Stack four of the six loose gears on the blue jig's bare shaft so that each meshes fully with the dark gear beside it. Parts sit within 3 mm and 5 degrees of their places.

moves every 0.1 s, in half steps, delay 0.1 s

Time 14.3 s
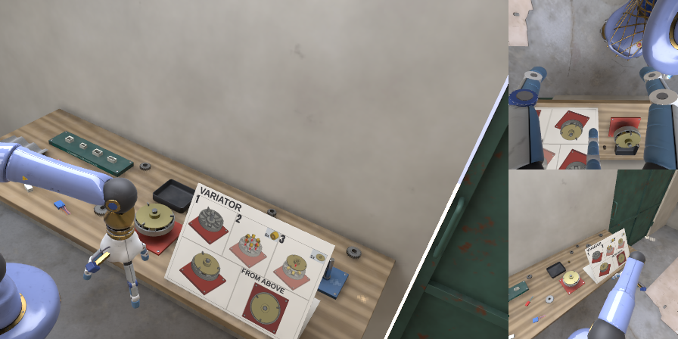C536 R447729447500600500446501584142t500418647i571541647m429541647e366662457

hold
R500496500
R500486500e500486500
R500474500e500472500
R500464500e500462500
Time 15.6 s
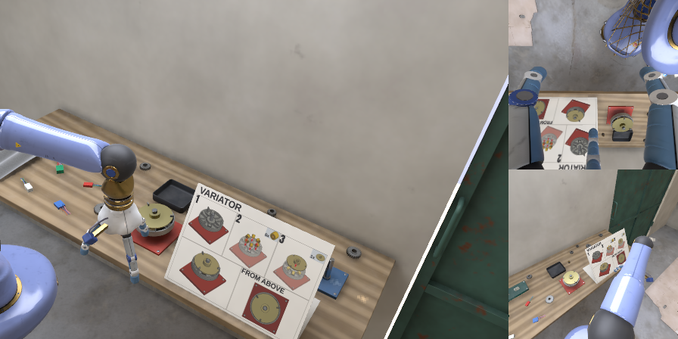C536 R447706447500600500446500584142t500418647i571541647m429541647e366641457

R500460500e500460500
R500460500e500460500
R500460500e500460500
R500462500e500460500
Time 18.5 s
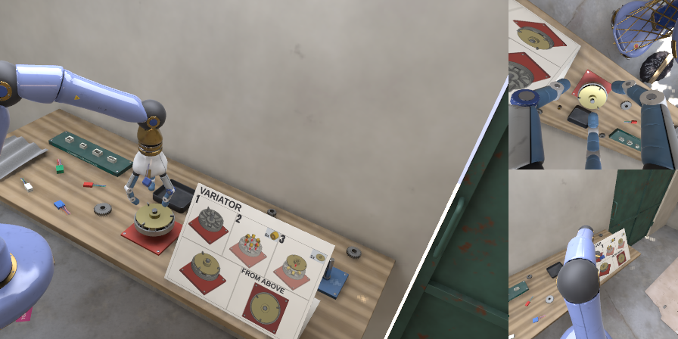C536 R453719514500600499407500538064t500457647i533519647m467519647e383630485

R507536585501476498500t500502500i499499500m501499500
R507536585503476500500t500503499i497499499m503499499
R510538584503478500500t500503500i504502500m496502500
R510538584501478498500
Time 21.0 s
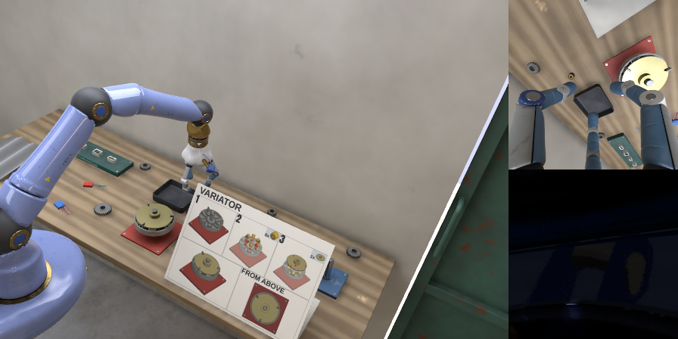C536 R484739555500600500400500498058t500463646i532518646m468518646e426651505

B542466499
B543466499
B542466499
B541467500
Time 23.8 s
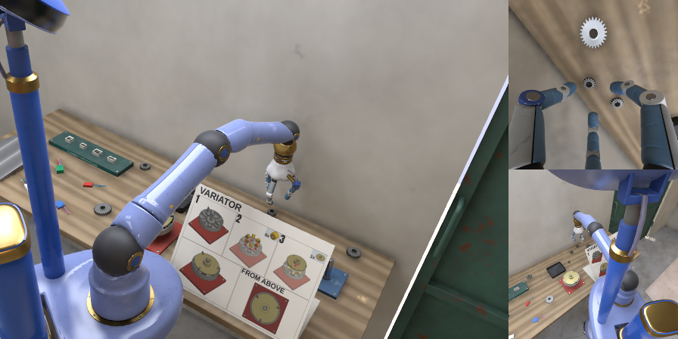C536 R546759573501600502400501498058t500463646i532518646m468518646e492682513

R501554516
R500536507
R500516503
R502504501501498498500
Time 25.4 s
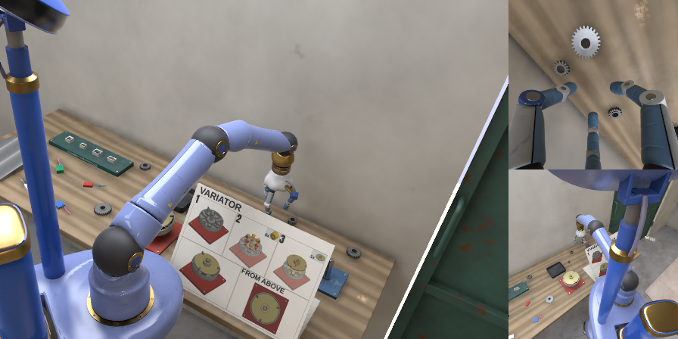C536 R545758561502600503400502501058t500463646i532518646m468518646e487664506

R498448426496506502500
R495448429
R496454435498504503500
R497464450
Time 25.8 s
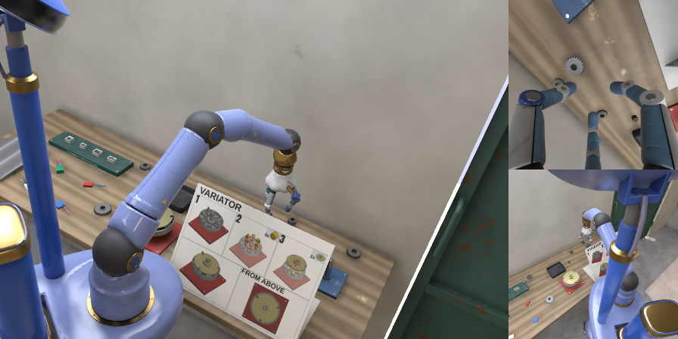C536 R544747546501600502400501505058t500463646i532518646m468518646e484651497

R499476467497502500500
R499490484497502500500
hold
hold
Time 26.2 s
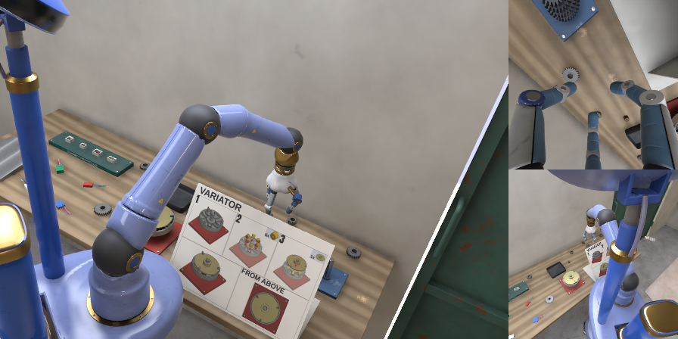C536 R543743539500600501400500507058t500463646i532518646m468518646e483648495

hold
R500498500 B501500501
B506498510
B514496525
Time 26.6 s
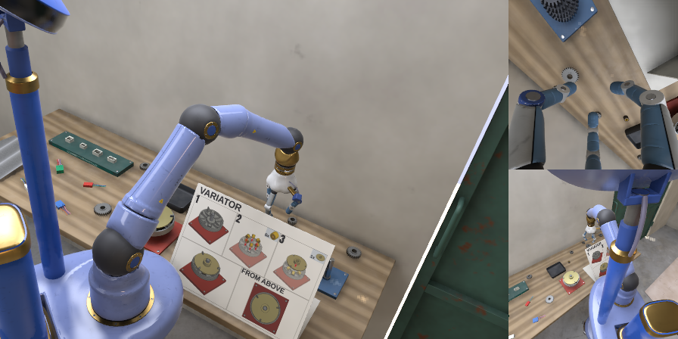C536 R543743540500600500400500506058t500463646i532518646m468518646e483648496

B519496533
B516496529
B509498516
hold
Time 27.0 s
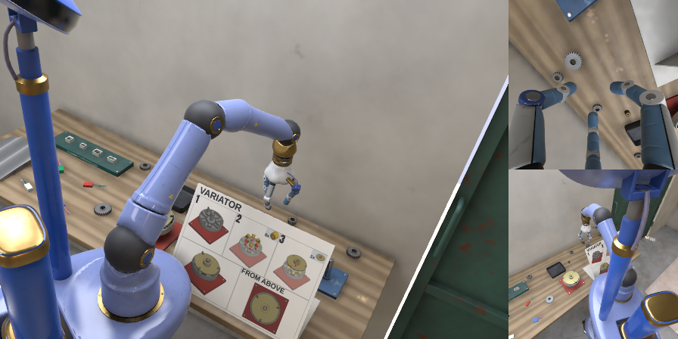C536 R541743552500600500400500498058t500463646i532518646m468518646e485648502

hold
hold
hold
R507512508
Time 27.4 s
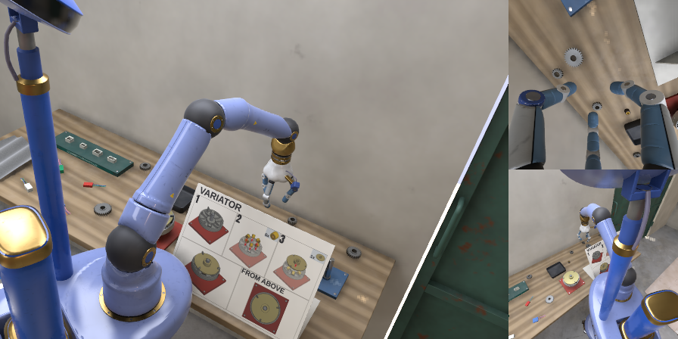C536 R541743552500600500400500498058t500463646i532518646m468518646e485648502

R516526519
R527544530501500498500
R534558538504500498500
R538564543504500498500
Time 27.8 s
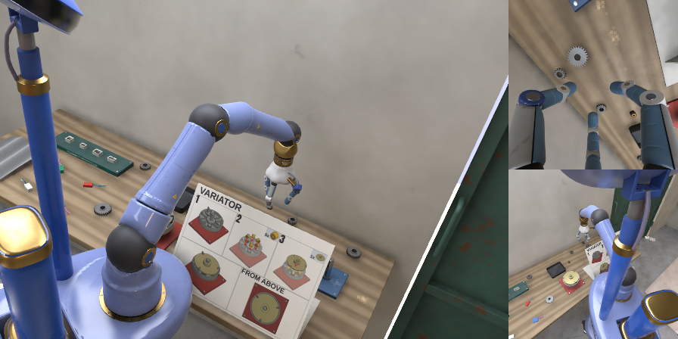C536 R545750557500600501400500497058t500463646i532518646m468518646e490657507

R541568545504500498500
R539566544504500498500
R536562542505500496500
R529548531
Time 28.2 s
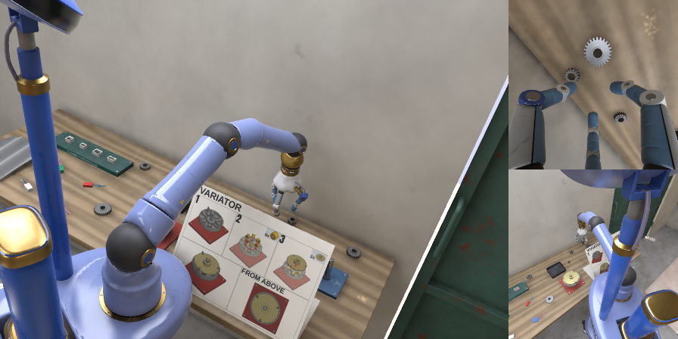C536 R554765567501600502400501497058t500463646i532518646m468518646e499675513

R519530522
R509514512
hold
hold
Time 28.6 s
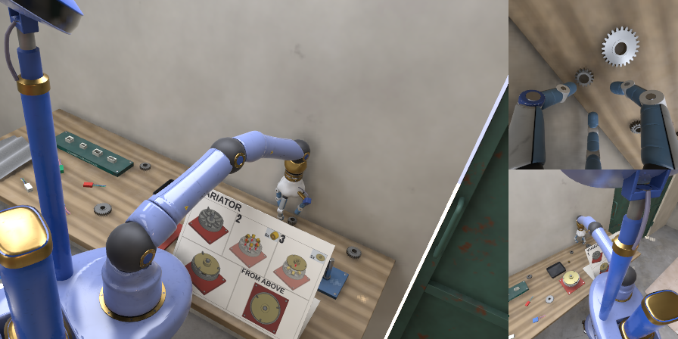C536 R557771571502600504400502498058t500463646i532518646m468518646e501681514

hold
hold
hold
hold
R509500494501496498500t500504500i496498500m504498500
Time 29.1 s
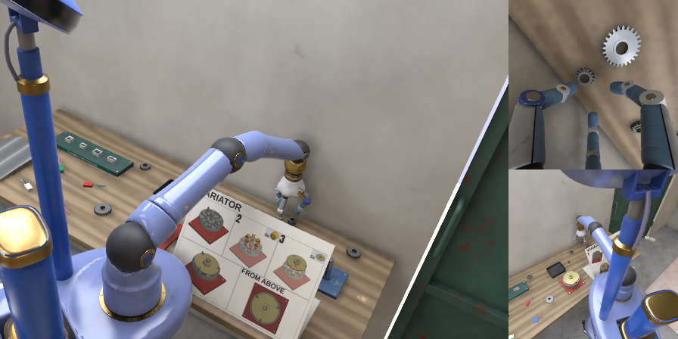C536 R557771571502600504400502498058t500463646i532518646m468518646e501681514

R520502490501494498500
R526504489t500504500
R526506489i498499500m502499500
R517510490t500507498i490495497m510495497
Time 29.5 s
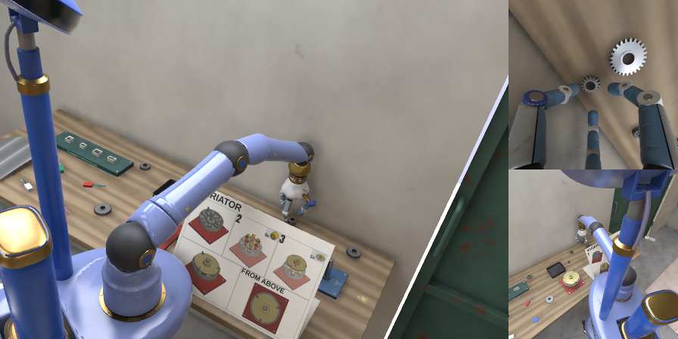C536 R562772569503600505400503495049t500468646i529516646m471516646e504683513

R510514493t500501500i499499500m501499500
R504518498t500506499i493496498m507496498
R502520501t500497501i504502502m496502502
R500514500
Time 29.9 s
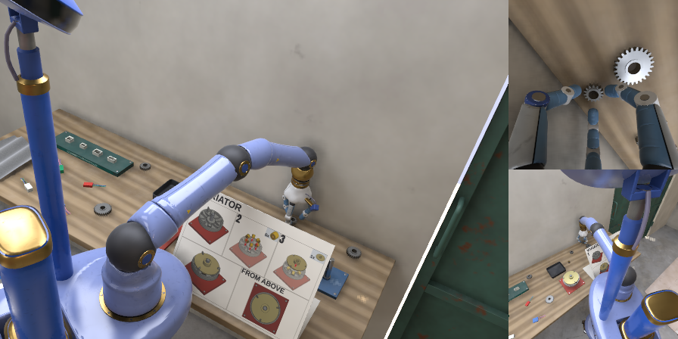C536 R563775568503600504400503495038t500472645i523513645m477513645e505686513

hold
hold
hold
R500506500t500502500i497499500m503499500
R500512500t500504500i496498500m504498500
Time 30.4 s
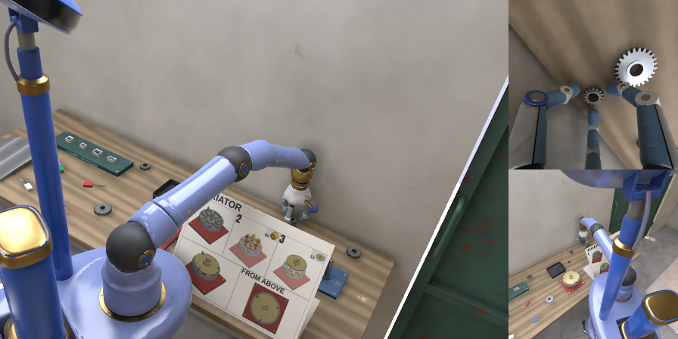C536 R563776568503600505400503495047t500468646i527516647m473516647e505687513

Ri496498500m505498500
R500502500t500504501i496497500m504497500
Rt500504500i496497500m504497500
Rt500504500i496497500m504497500
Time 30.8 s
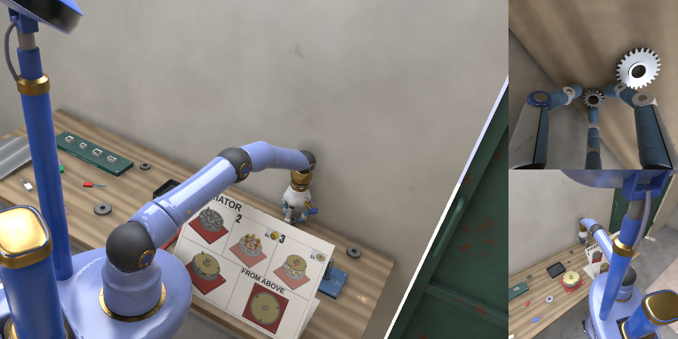C536 R563778568503600505400503495036t500473647i523513647m478513647e505687513

Rt500505500i496498500m505498500
Rt500505500i496498500m505498500
Rt500501499i498499499m502499499
Rt500505497i492496496m508495496
Rt500510496i486492493m514492493
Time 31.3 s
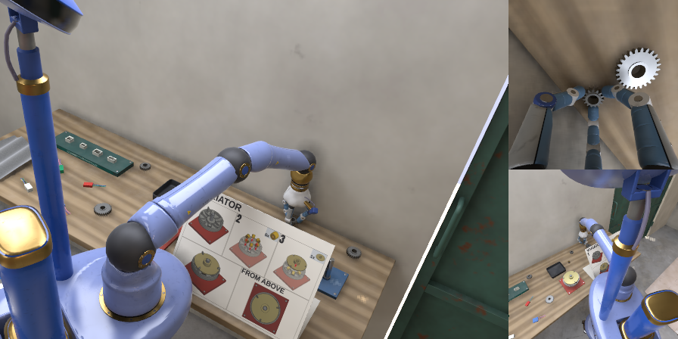C536 R563778568503600505400503495030t500477647i520511647m481511647e505687513

Rt500513495i483491492m517490491
R500496500t500512495
R500482500
R501464498i485492492
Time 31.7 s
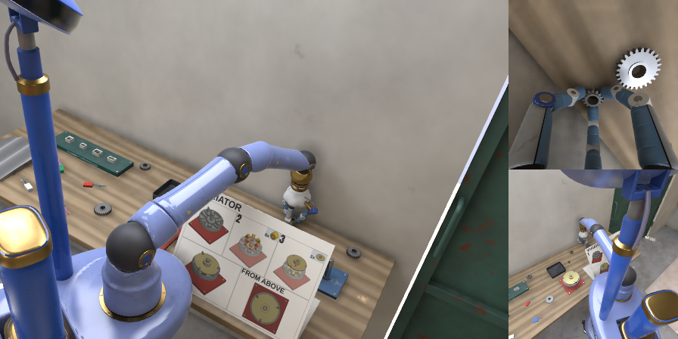C536 R563777568503600505400503495027t500478646i518510646m482510646e505687513

R503440492500502500500
R506420482500504500500e490450490
R511416461500508500500e489438482
R519424442499514502500e494436471
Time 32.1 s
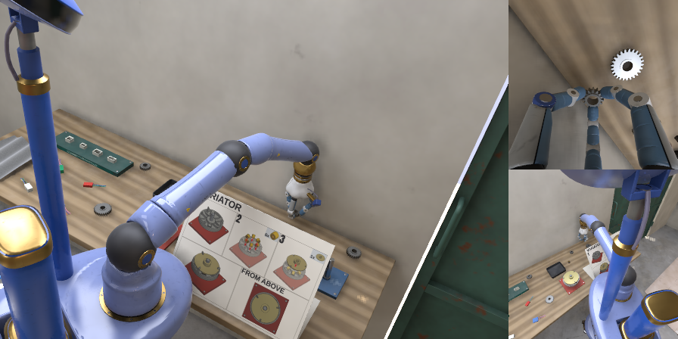C536 R565763565503600505400503497027t500478646i518510646m482510646e503676510

R529442421499520502500e499440464
R532460409499524502500
R536474402499526502500
R537480400500526500500
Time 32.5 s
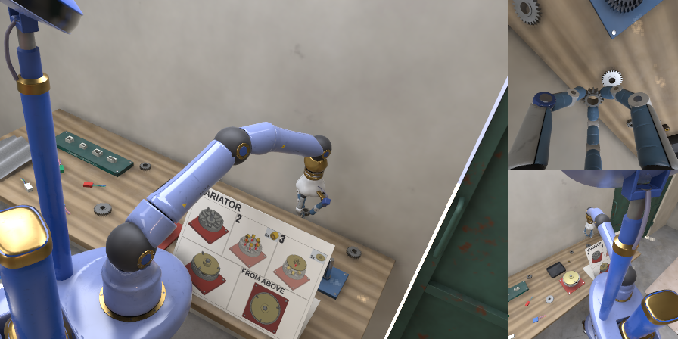C536 R571752547503600504401503513027t500478646i518510646m482510646e504663501

R535480399500526500500
R535480399497526500500
R537480400497526500500
R536484402499524502500e511488468
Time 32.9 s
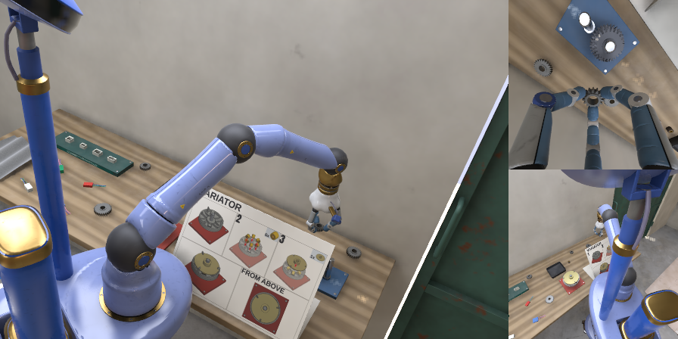C536 R579748525504600503406503533027t500478646i518510646m482510646e506657492

R531496411500522500500
R526512425498520499500
R516524455498512499500
R506530482
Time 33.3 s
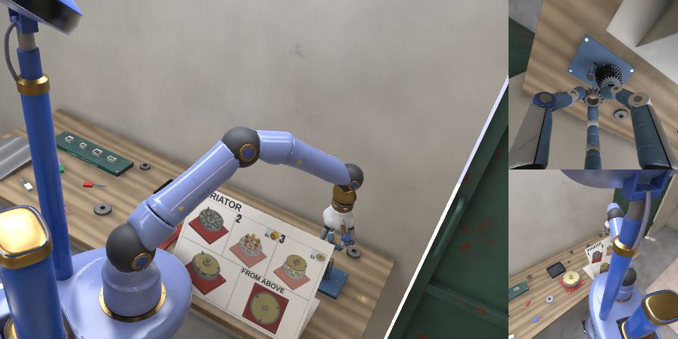C536 R586748507505600502412503547027t500478646i518510646m482510646e509656487

R502518497
R500504500
hold
hold
